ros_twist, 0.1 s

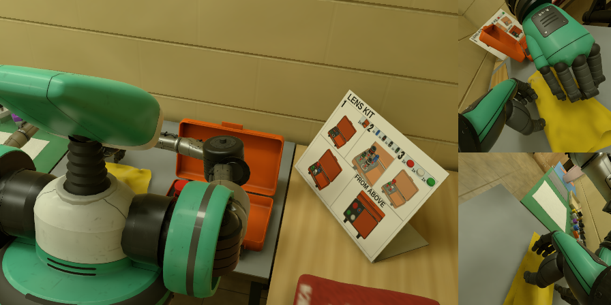R 466 226 38, 15 -5 -99, 5 100 -5, 46, tips 15 16 124, 21 78 125, 4 77 125, -13 78 122, -28 79 109. L 574 233 39, -2 -8 -100, 6 99 -8, 46, tips 15 -16 125, 21 -77 126, 3 -78 126, -13 -77 122, -28 -80 109. Base. Camera -478 -336 950, 78 14 -60, 21 -98 5

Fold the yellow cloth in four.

right_twist: {linear: {x: 0.009, y: 0.014, z: -0.052}, angular: {x: 0.00, y: 0.00, z: 0.00}}
right_gripper: {position: 0.047}
right_thumb: {thumb_x: 0.000, thumb_y: 0.000, thumb_z: 0.000}
right_index: {index_x: 0.000, index_y: 0.000, index_z: 0.000}
right_middle: {middle_x: 0.000, middle_y: 0.000, middle_z: 0.000}
right_ring: {ring_x: 0.000, ring_y: 0.000, ring_z: 0.000}
right_little: {little_x: 0.000, little_y: 0.000, little_z: 0.000}
left_twist: {linear: {x: 0.001, y: 0.001, z: -0.053}, angular: {x: 0.00, y: 0.00, z: 0.00}}
left_gripper: {position: 0.046}
left_thumb: {thumb_x: 0.000, thumb_y: 0.000, thumb_z: 0.000}
left_index: {index_x: 0.000, index_y: 0.000, index_z: 0.000}
left_middle: {middle_x: 0.000, middle_y: 0.000, middle_z: 0.000}
left_ring: {ring_x: 0.000, ring_y: 0.000, ring_z: 0.000}
left_little: {little_x: 0.000, little_y: 0.000, little_z: 0.000}
cmd_vel: {linear: {x: 0.000, y: 0.000}, angular: {z: 0.00}}
